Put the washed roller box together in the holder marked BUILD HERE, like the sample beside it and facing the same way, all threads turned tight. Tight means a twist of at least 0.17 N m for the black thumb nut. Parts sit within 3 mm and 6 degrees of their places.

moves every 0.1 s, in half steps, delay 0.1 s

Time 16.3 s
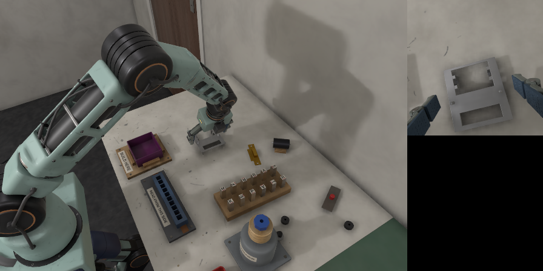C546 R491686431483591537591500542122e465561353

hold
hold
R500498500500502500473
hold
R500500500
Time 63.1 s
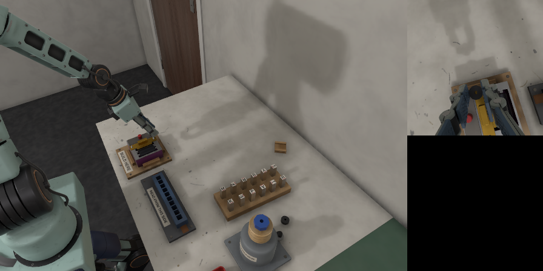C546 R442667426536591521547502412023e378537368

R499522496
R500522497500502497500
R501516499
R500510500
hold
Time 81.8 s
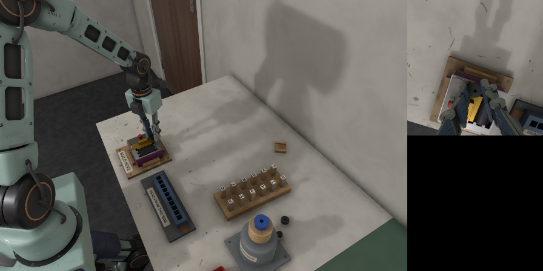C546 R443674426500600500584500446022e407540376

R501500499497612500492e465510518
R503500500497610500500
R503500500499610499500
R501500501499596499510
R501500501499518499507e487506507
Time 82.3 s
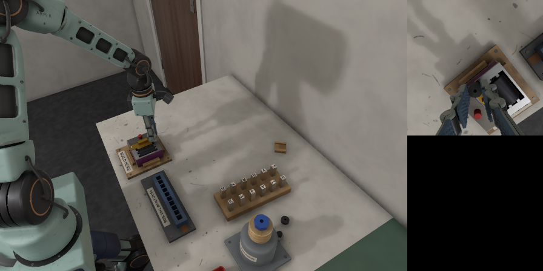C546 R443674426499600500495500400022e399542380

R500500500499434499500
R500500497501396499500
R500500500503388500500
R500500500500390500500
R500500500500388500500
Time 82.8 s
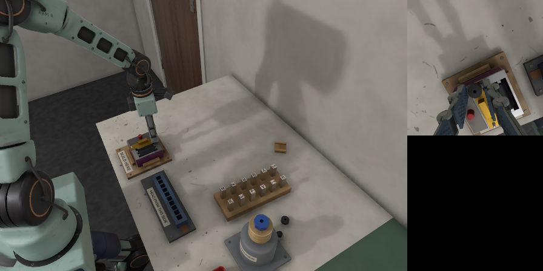C546 R443674425500600500539500408029e402541378

R500498500501388501500e527494487
R500498500501402501487
R500500500500482500500
R500500500500564500500
R503500500499606499500
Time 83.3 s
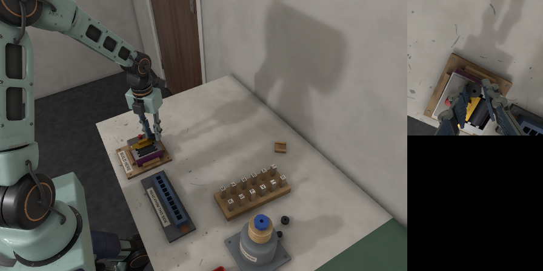C546 R443674426500600500594500466027e408540375

R503500500499614499500
R503500500499614499500
R503502500497612500490e463512520
R503502500497614500500
R503502500499598499510
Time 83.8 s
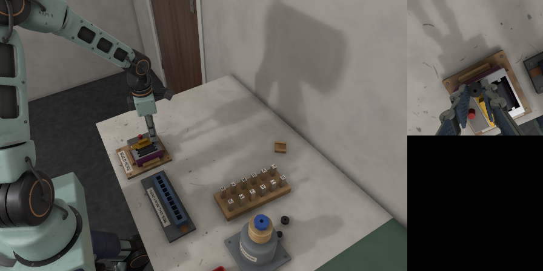C546 R443674426499600500516500401023e400542379

R503500500499518499506
R500500500499436499500
R500500500500398500500
R500500500501388499500e527492487
R500500500501390499500
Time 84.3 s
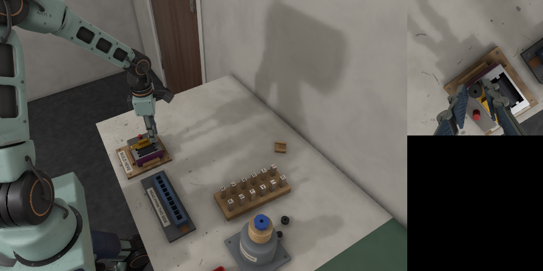C546 R443674426500600500520500402029e401542379

R499500499501390501500
R500498500501388501500
R500498500500404500487
R500500500500484500500
R500500500500566500500
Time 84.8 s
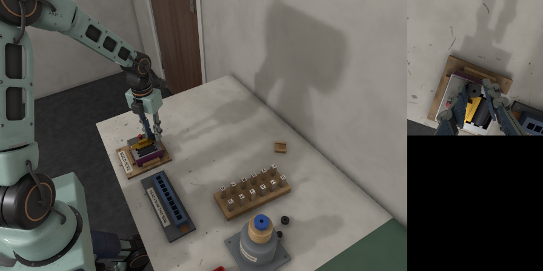C546 R443674426500600500594500465029e409540375

R503500500499606499500e466508517
R503500500497614500500
R503500500499616499500
R503502500499614499490e462512518
R503502500499614499500
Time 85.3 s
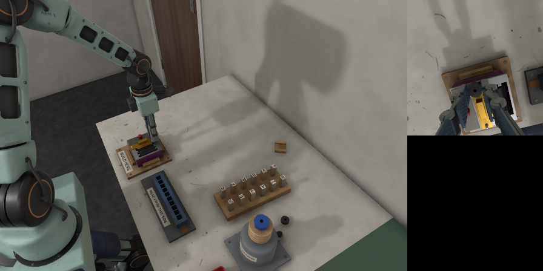C546 R443674426499600499546500411023e402541378

R503502500499598499510
R503502500499518499506
R500500500499436499500
R500498500500396500500
R500498500500390500500e528492486
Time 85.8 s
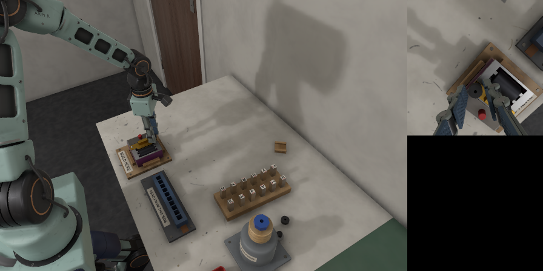C546 R443674426500600500499500400029e399542380

R500500500501390499500
R500500500503388500500
R501500499501390501500
R500500500500404500487
R499500501500482500500
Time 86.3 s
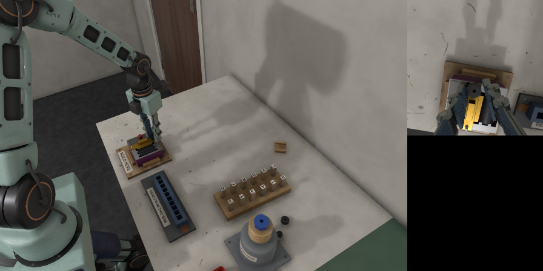C546 R443674425500600500586500449029e408540375

R500500500500566500500e476504513
R503500500499604499500
R503500500499614499500
R503500500497614500492
R503500500497614500500
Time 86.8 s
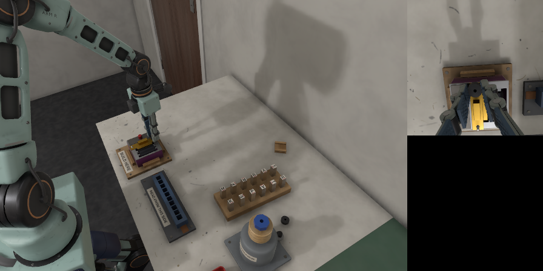C546 R443674426500600500555500416022e403541377

R503500500499614499500e460514520
R503500500499598499510
R503500500499520499507
R500500500499436499500
R500500500501396499500
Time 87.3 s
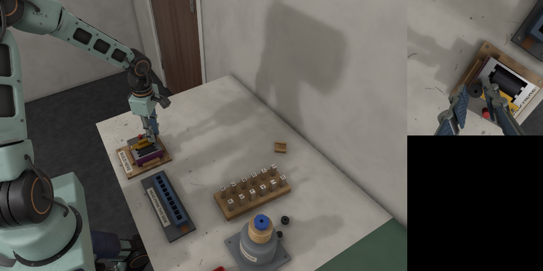C546 R443674426500600500481500402030e397543381

R500500500501388499500
R500500500500388500500
R500500500500390500500
R500498500501400501500e524494487
R499498499501414501500
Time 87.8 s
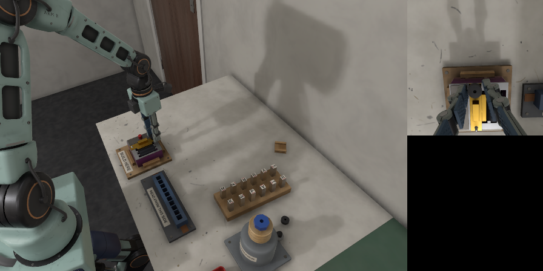C546 R443674426500600499573499432029e406540377

R500500500500448500500
R500500500500482500500
hold
hold
R500500500500544500487
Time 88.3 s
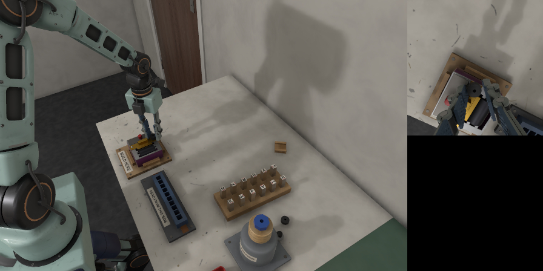C546 R443674426500600500595500468029e409540375

R500502500500588500500
R500502500499606499500
R503500500497606500500
R503502500499606501500e465512518
R503502500499606499500
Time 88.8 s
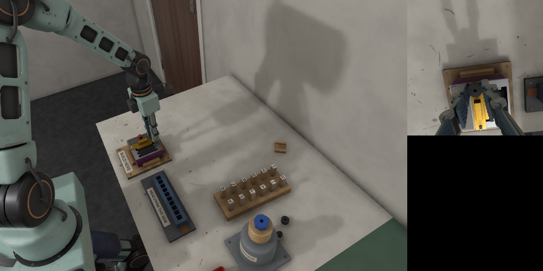C546 R443674426500600500550500414023e403541378

R503502500497606497490
R503502500499592499510
R503500500499516499506
R500500500500434500500
R499500501500394500500
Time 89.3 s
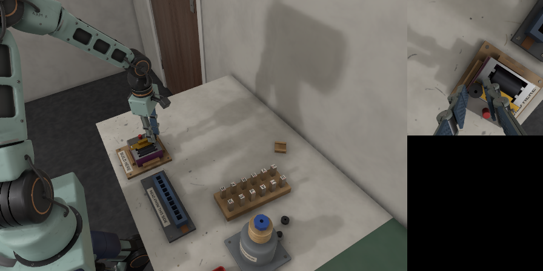C546 R443674426500600500481500402033e397543381

R500500500501386499500
R500500500503390500500
R501498499501388501500e528492486
R500498500500390500500
R497500500500404500487
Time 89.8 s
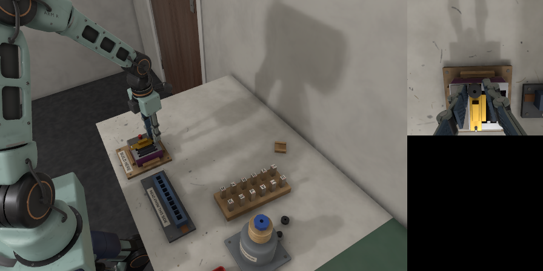C546 R443674426500600500574500433029e406540376

R500500500500482500500
R500500500500568500500
R503500500500606500500
R503500500499612499500
R503500500499612499500e462510518
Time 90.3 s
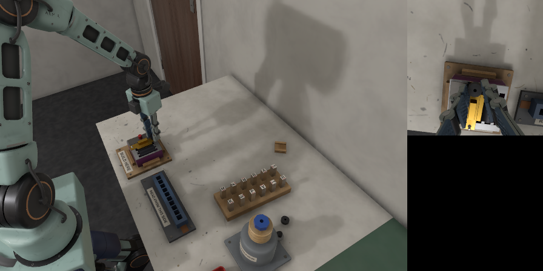C546 R443674426500600500577500437023e405540376

R503500500499612499490
R503500500499614499500
R503500500499598499510
R503500500499518499506
R500500500500436500500e514496494
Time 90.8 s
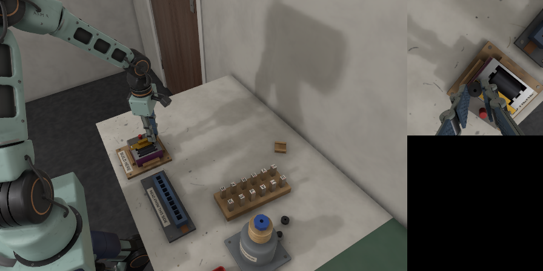C546 R443673426500600500478500402024e397543380

R500500500500396500500
R500500500501388499500
R500500500503390500500
R500500500501390501500
R500498500500390500500
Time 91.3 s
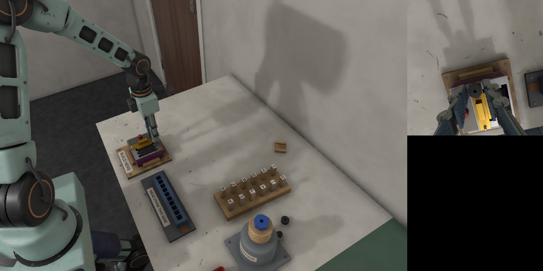C546 R443674426500600500549500413029e404541377

R500500500500404500487
R500500500500480500500e500500500
R500500500500564500500
R503500500499606499500
R503500500499612499500
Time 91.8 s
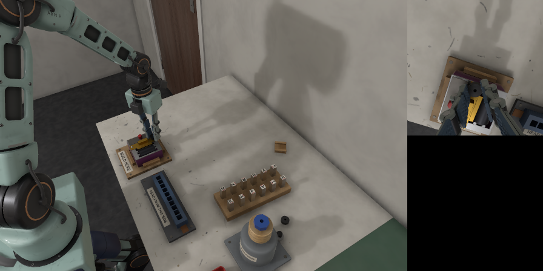C546 R443674426500600500584500445022e407540376

R503500500499614499492
R503500500499612499500e462512518
R503500500497614500500
R503500500497598500510
R503500500499520499507
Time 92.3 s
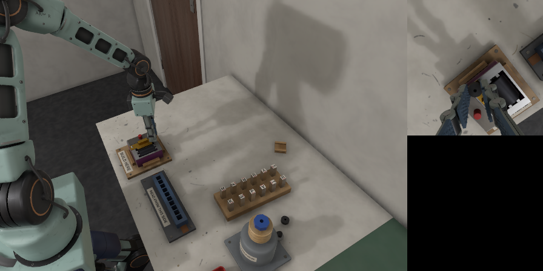C546 R443674426499600500495500400022e398543380

R503500500500438497500
R500500500501398499500
R500498500500388500500e527490487
R499500499500390500500
R499500501501388501500
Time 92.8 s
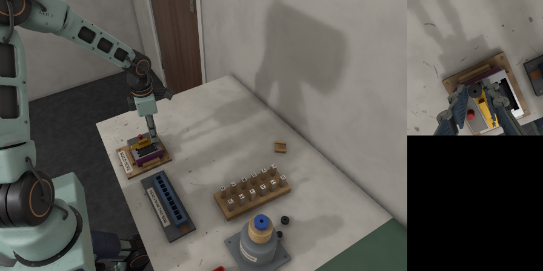C546 R443674426500600500539500408029e402541378

R500500500501388501500
R501498499501404499487
R500500500500484500500
R500500500500566500500e477506511
R503500500499604499500
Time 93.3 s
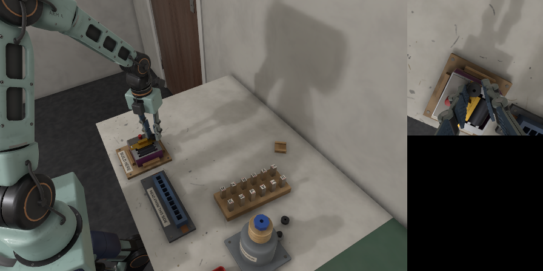C546 R443674426500600500592500461023e409540375

R503500500499612499500
R503502500497616500500
R503502500497614500490
R503502500499614499500e460514520
R503502500499598499510
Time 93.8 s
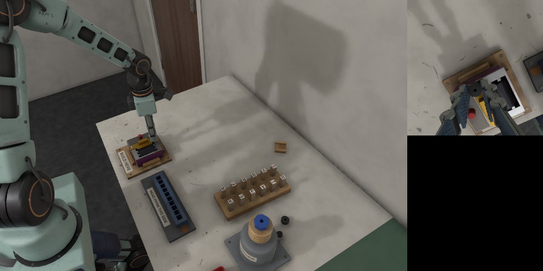C546 R443674426499600500516500401023e401542379

R503502500499522499506
R503500500499438499500
R500498500501396499500
R500498500503390500500
R500500500501388501500
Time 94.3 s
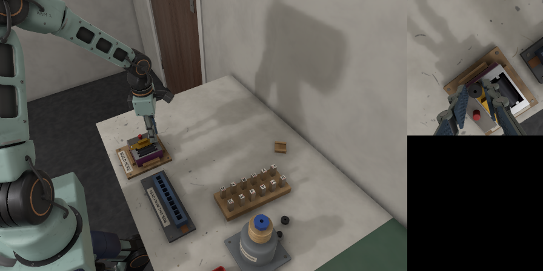C546 R443674426500600500519500402029e400542379

R500500500500388500500e526494489
R500500500501388499500
R497500500503406500488
R500500500500480500500
R500500500499566501500
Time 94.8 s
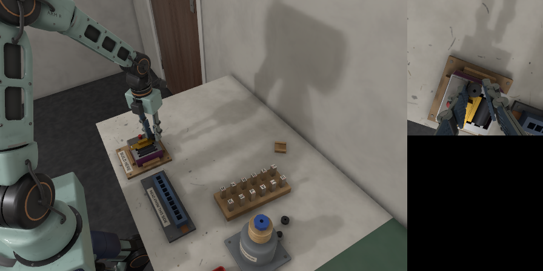C546 R443674426500600500593500464028e408540375

R503500500499606499500
R503500500499614499500e463510517
R503500500499614499500
R503500500499612499490
R503500500497604500500
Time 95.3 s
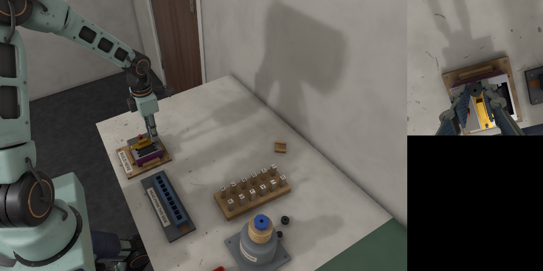C546 R443674426500600500536500407023e402541378

R503500500497586500500e467514518
R503500500499552499500
R503500500499520499500
hold
hold
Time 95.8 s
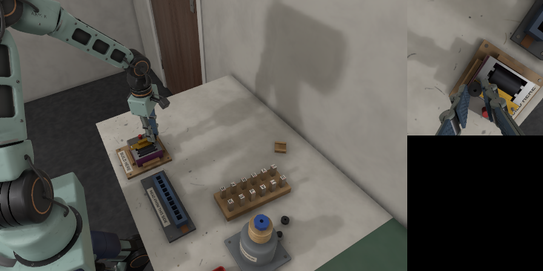C546 R443674426500600500474500403023e396543381

hold
hold
R503500500499456499510
R503500500499412499506
R503500500500394500500
R500500500501394501500
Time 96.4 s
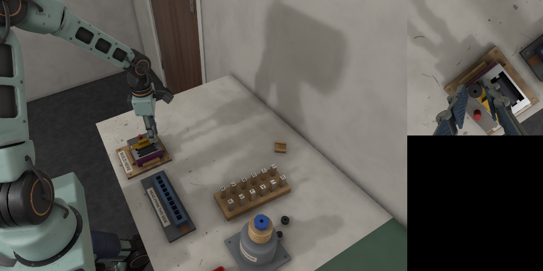C546 R443674426500600499515499401029e399543380

R500498500503392500500
R500498500501396499500
R499500499500394500500
R500500500500410500487e521496493
R500500500501488501500
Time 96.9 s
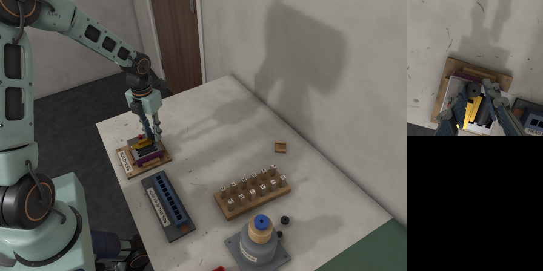C546 R443674425500600499591500459029e408540375

R499500501500568500500
R503500500497606500500
R501500499497612500500e463510517
R501500499499612499500
R501500499499612499490
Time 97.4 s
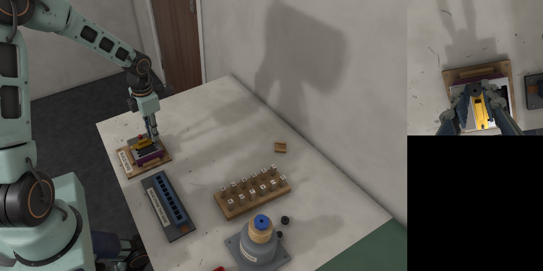C546 R443674426499600500546500411023e403541378

R501502499499614499500
R500502500497594500507
R501502501500518500500
R501500501501436499500e514496494
R501498499501396499500
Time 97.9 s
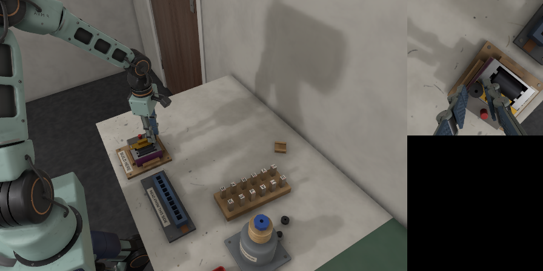C546 R443674426500600500489500401029e397543380

R499500501500388500500
R500500500500390500500
R500498500501390501500
R500498500501388501500
R500500500501404501485
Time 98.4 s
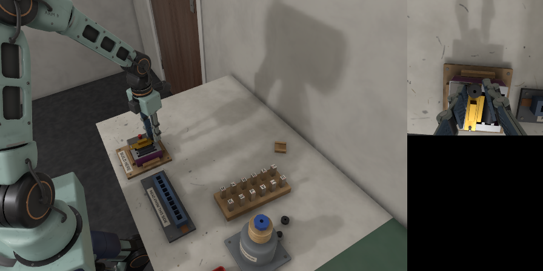C546 R443673426500600499581500441029e406540376

R500500500500480500500e499500499
R501500499500560500500
R501500499499598499500
R503500500499606499500
R503500500499608499500
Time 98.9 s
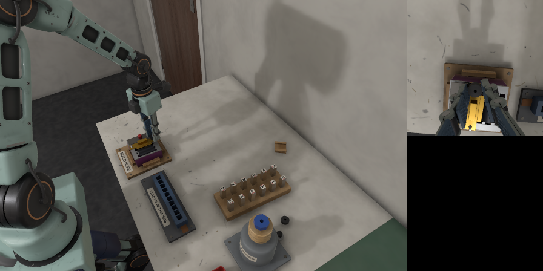C546 R443674426500600500567500426023e406541376

R501500499499600499500e466510517
R500500500500562500500
R500500500500524500500
hold
hold
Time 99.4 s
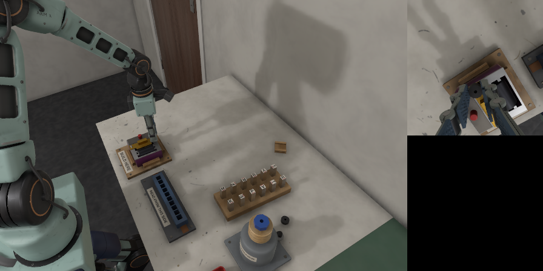C546 R443674426500600500517500401022e400542379

R500500500500548500500
R500500500497588500500
R499502501497566500500
R500502503500524500500
hold
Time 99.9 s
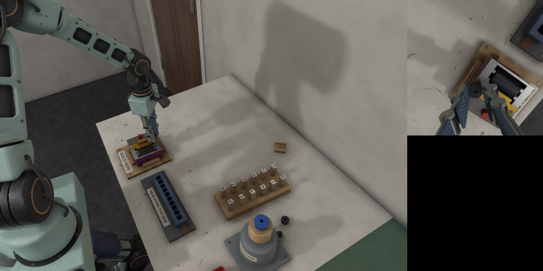C546 R443673425500600499475499403023e396543381

hold
R500500503500500500510
R500500503500500500506
hold
hold
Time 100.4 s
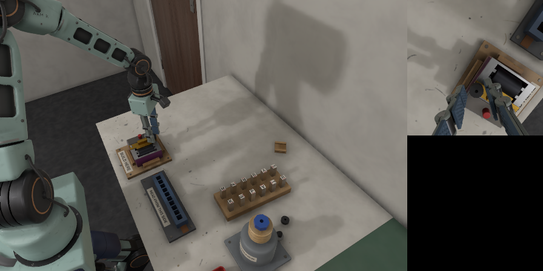C546 R443673426500600499474499403031e396544381

hold
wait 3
R507478493500504500523
R518456485500508500500
R543446466500518500500
R565448449500530500500e511478472
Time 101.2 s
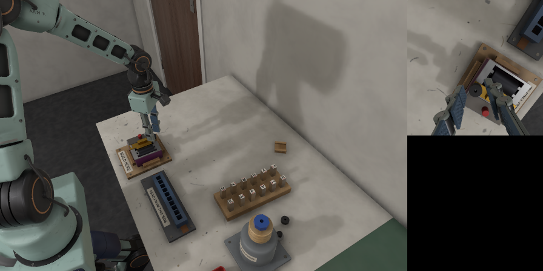C546 R444670425500600500472499404036e396541378

R577450441500536500500
R575454442500536500500
R579460441499536499500
R581468440499534499500
R584478437500536500500
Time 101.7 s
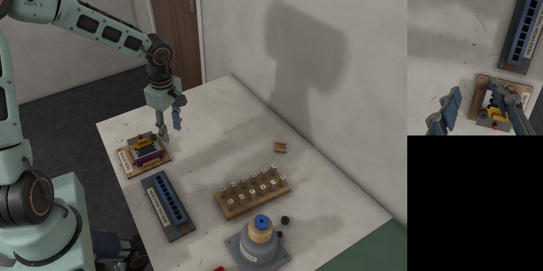C546 R465655409500600500443500418052e402536371

R587484434500536500500
R587492434499536499500
R587498434497536500500e544522519
R588500435500536500500e551526520
R588502435500534500500
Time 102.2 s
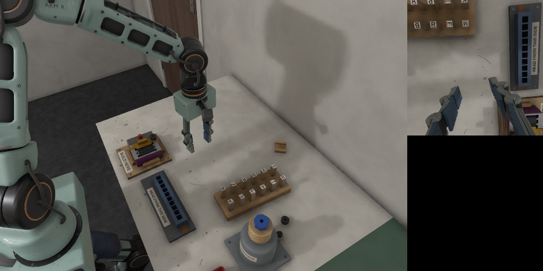C546 R487652391500600500419500441052e413538372

R587506434499534499500
R587514434499536499500
R584520437500536497500
R582526438501538499500
R579534438500538500500
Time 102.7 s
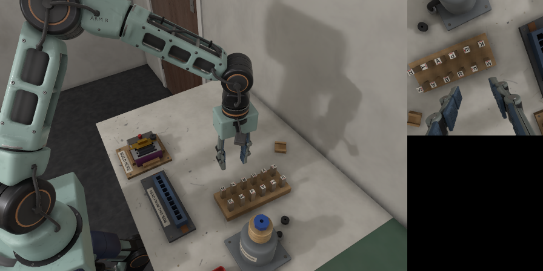C546 R509654374499600500405499468052e431547375

R578542440499536499500
R575548442500536497500
R575554442500538497500
R572560448500536497500e571566489
R565562452500532497500e565568486
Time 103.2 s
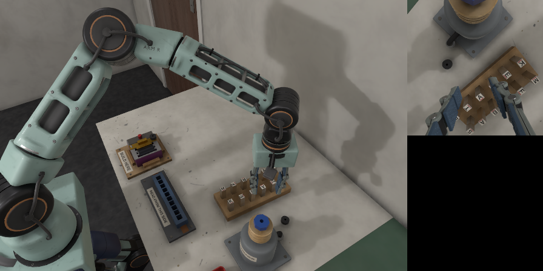C546 R532666356499600500400499507052e453562373

R552554459500528497500
R537538472500520497500
R520520486500510497500
hold
hold
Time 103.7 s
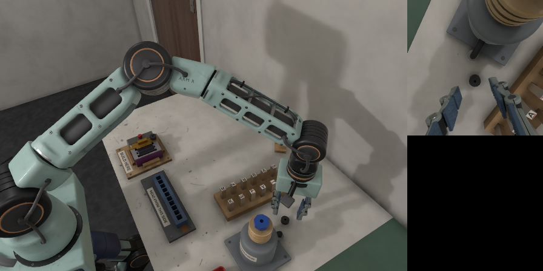C546 R544679346500600500404500528052e466575369

R500498503500500500500
hold
R500500500
R499502499500500500484
R499514499500506500500
